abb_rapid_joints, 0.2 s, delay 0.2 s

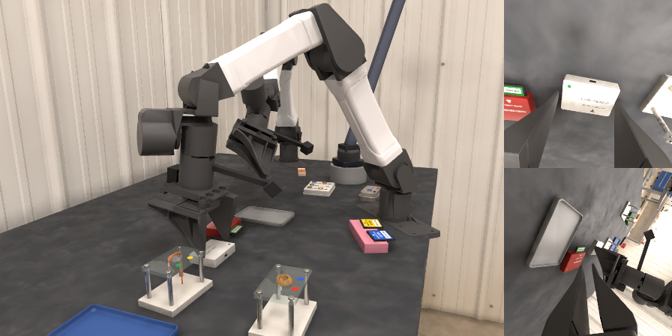R joints 58 23 107 -7 86 56, 303 184 91, 39 75 -53, -26 64 72, 12. L joints -7 31 85 59 84 -49, 453 363 28, 10 -10 -99, 67 74 0, 75. Camera 568 998 303, -27 -94 -23, -96 28 -2
T_ROB_R: MoveAbsJ [58.3,22.5,106.8,-7.2,86.1,55.8], vmax, fine, tool0;
T_ROB_R: g_MoveTo 12.1;
T_ROB_L: MoveAbsJ [-7.0,31.4,84.7,58.8,83.7,-49.1], vmax, fine, tool0;
T_ROB_L: g_MoveTo 75.0;

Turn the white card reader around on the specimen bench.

T_ROB_L: MoveAbsJ [-6.8,31.8,86.1,56.5,83.8,-48.7], vmax, fine, tool0;
